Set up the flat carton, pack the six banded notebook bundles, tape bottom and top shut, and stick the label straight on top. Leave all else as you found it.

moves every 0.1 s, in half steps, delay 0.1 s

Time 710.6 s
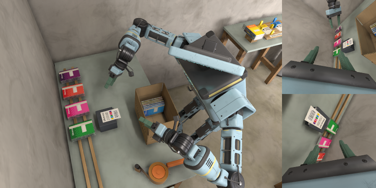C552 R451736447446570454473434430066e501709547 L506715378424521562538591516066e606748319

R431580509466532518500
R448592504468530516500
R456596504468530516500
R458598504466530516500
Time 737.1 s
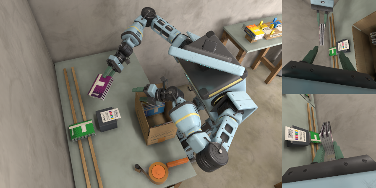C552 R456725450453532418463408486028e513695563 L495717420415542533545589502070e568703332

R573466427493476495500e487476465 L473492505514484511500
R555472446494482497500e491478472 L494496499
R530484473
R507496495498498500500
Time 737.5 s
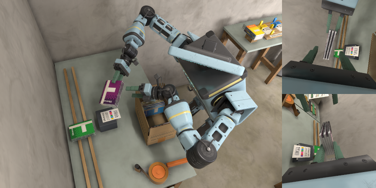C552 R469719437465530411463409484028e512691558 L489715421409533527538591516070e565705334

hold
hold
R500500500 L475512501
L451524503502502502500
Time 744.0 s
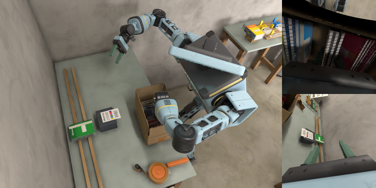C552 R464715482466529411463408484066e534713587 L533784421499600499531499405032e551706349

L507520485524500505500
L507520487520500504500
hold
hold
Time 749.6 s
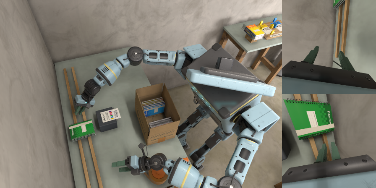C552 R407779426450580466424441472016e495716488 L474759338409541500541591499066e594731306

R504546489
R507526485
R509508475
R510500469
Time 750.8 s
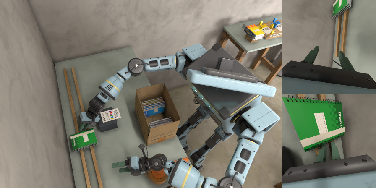C552 R416790402450580467424441473016e497722469 L474759337409541500541591499066e594731305

R521500443
R521502443
R521500443
R522500441e518506449
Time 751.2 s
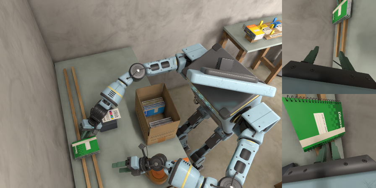C552 R420790391449580468424441473016e498724462 L474759337409541500541591499066e594731305

R521500447
R516498458
R509498475
R500484500
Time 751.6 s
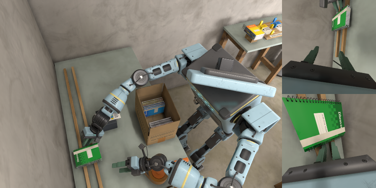C552 R424790379450580467424441473016e502726451 L474759337409541500541591500066e594731305

R490462522 L497502506
R485434534 L479510533499500504500
R492418533500498500540 L461522562500500508500
R511420529495494503540e486424562 L458528571500500508500
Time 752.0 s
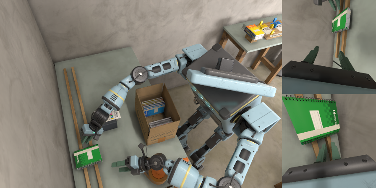C552 R423783383450580467424441473016e500720457 L473760339408540500540592499066e592732307

R533438527489490504540e485432585 L461526564500500508500
R548440526487486506537e487448597 L463532562500500508500
R556434527484484507500e495452601 L463546562500500508500
R560426528482482509500 L461554564500500510500
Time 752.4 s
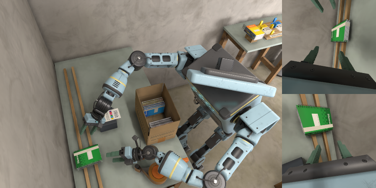C552 R430765389449575457429436471069e497703479 L463767355406534500534594500066e581745320

R561426530482482509500 L461558564500500510500
R561428530482482509500 L469548553500500508500
R561426530482482507500 L484524528
R563428531482482507500
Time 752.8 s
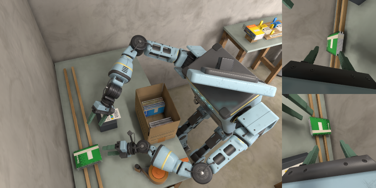C552 R444749396451565441438427472070e500697500 L455778367404528500528596500066e576755332

R565430531484482509500
R567432533484482509500e524508584 L502500498
R568436536482482509500
R572442539482482509500
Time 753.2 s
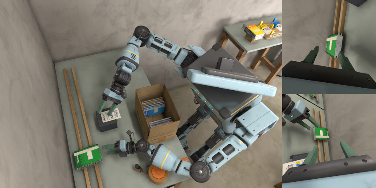C552 R458734403456553428446420473070e505698518 L455779367404528500528596500066e576755332

R576444539482480509500
R578446540482480507500e534536574
R578448540482482507500e537536570
R576450539484482509500e540532565
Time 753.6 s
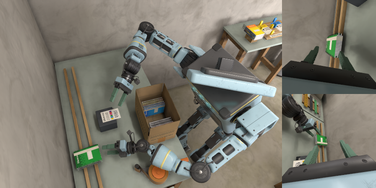C552 R475722412464540416455413478070e513704535 L455778367404528500528596500066e576755332

R578446540484482509500e541538561
R563458533486486508500e535534550
R531478516
R507496503498496500500
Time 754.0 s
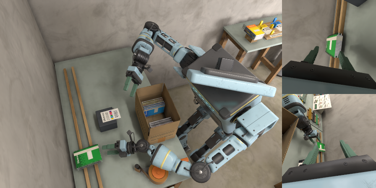C552 R490713420471529409463409483070e520710544 L456778367404528500528596500066e576755332

R498500498
hold
hold
L477528504
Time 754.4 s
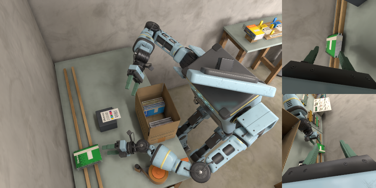C552 R490713420472529408463409483070e520710544 L455778367404528500528596500066e576755332

L456556508
L453560509500498500500
L460546506
L469526502
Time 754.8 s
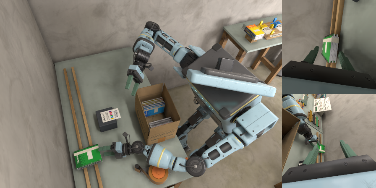C552 R489713420472529408463409483070e520710544 L447788369404528499528596500066e571759345

L471510501
L470506498
L467506500
L480498498
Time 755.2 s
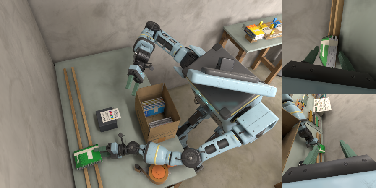C552 R490712419472529408463409483070e520710544 L441790369404527499527596501065e567757354

L490490498
L498482500
L504480501498500500460
L504488499498500500460
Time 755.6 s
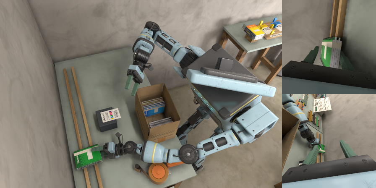C552 R489713419472529408463409482070e520710544 L440788369404528499528596501063e566755353

L502494498500500500460
L500500500500500500460
L500500500500500500490
L502508498500500498490
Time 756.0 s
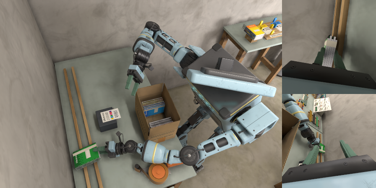C552 R490713420472529408463409483070e520710544 L440786369404527499527596500029e566755352

L502506500500500498490
L500506500498500498490
L500506500499500496500
hold
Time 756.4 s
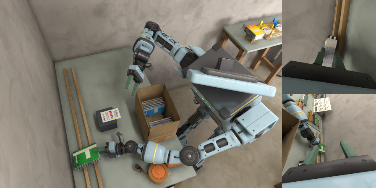C552 R490713419472529408463409483070e520710544 L440786369403526499526597500028e566756352

hold
L502508500
hold
hold
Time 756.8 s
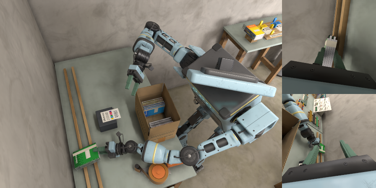C552 R490713420472529408463409483070e520710544 L440786369403526499526597500028e566756352

R488510487496490497500 L500494500
R475518473493480497500 L500482500
R468520467491476496500e471518472 L500476500
R476514475491482496500e476524477 L508452500e503472462
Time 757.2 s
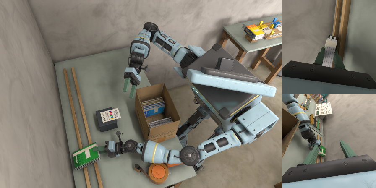C552 R486715416481526405463409482070e518710542 L440784369404529499529596500028e566753351

R490506490 L524418503504502503500e510458437
L539396510506508503500
L553400519510514502500
L558404526512518500500
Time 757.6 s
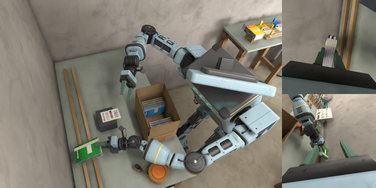C552 R484716414487523404463409483070e515713539 L448764371404528505529596503028e570742334

L559408530515520499500
L561406532516522499500
L563406531516522501500
L565408531516522501500
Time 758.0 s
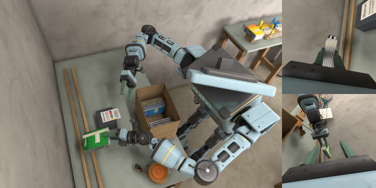C552 R484716414487523404463409483070e515713539 L462746377407529523532595508028e576730321

L571412534514522501500
L576416537516522501500e539444459
L582422538516520499500e540450463
L586426539516520499500e541458467
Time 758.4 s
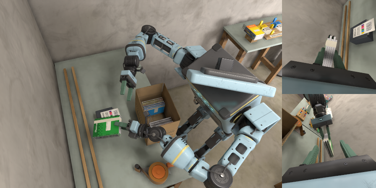C552 R484716414487523404463409483070e515713539 L478729385412527540535593514028e584719312

L586424541516522501500
L565442531512518500500
L531468516
L505488505504502503500
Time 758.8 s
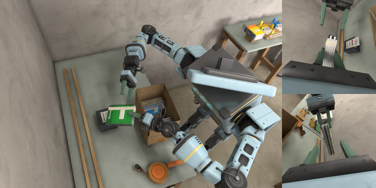C552 R484716414487523404463409483070e515713539 L492718391418525552538591516028e591711308

R498500500
hold
R496504487
R491514464
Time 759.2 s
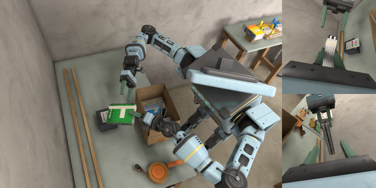C552 R484716413487523404463409483070e514713538 L492718391418524552537591517028e590712308

R488520447500500498500 L500498498
R490518447
R492514456
R495510462
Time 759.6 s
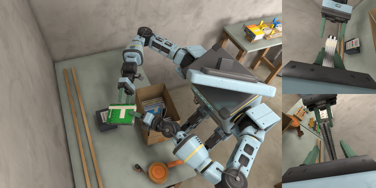C552 R481720403488523404462409483070e509711531 L492718391418524552537591517028e591712308

R497510463
R496510460
R496508469500500500460e488484469
R499502485500500500460e495488485
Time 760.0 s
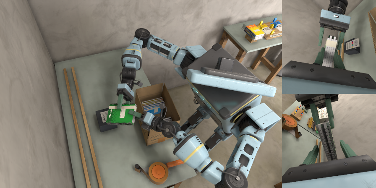C552 R480722394488524404462409483068e504708522 L492718391418524552537591517028e591712308

R500498500500500500460e500494498
R500498502500500500460e500500500
R500502502500500500461e500502500 L500502500500500502500
hold
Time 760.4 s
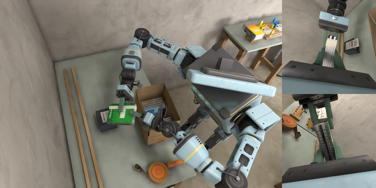C552 R480722394487523404462409483028e504707522 L492718391418524552538591518028e591712308

hold
hold
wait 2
L500496498500500502538
hold
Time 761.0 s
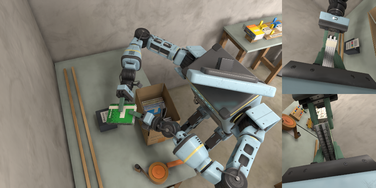C552 R480722394487523403462409484028e504707522 L492718391418524552538591517028e591712308

L500500500
hold
hold
hold
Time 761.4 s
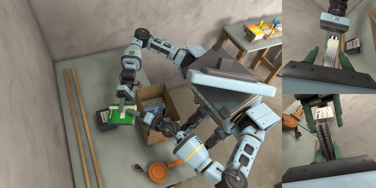C552 R480723394488524404462409482028e504707522 L492718391418523552537591517066e591712308

L523496486
L563486461
R515498507509494504500 L579484432
R541498520531484508500 L566490411
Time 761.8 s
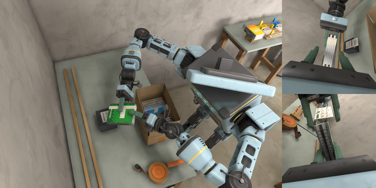C552 R480722394488524404462409483028e504707522 L497717388418523552537591517066e596712304

R555498533544478513500 L547498405
R556496535546476513500 L538498410
R554496535545478511500e506460491 L536498411e580500479
R554496535545478511500e505456485 L536498411500498500500e569544479
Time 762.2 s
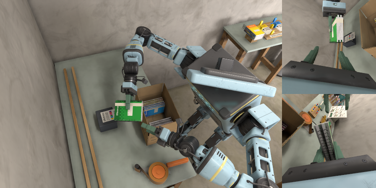C552 R490722400498549413473416453028e506704523 L509715368418523552537592517066e618706296

R554496537546476513500e504454478 L535502413
R555500539548474514500e504452470 L523500443
R559500544550474514500e501456464 L508498479500502500500
R558504546552474514500e496466456 L500502500
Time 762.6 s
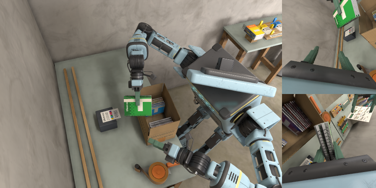C552 R504722409506579439494439421028e507692517 L516715351418523552536592517066e631714292

R558504546552474514500e494472450
R558506546553474512500e492474446
R558506546553474512500e499464443
R556506546552474514500
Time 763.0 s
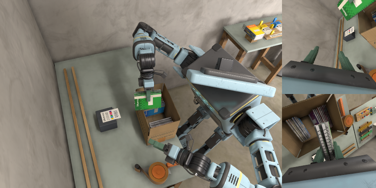C552 R516723419505597475516474405028e506686506 L516715351418523552536592517066e631714293

R554504545550476514500
R535500529533484508500
R512500511514494503500
R500500502504500501500
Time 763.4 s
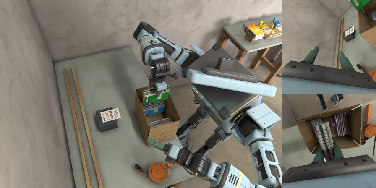C552 R526724426499600504530504405028e507680498 L516715351418523552537591517066e631714293

hold
R500498500
hold
hold
L500500498
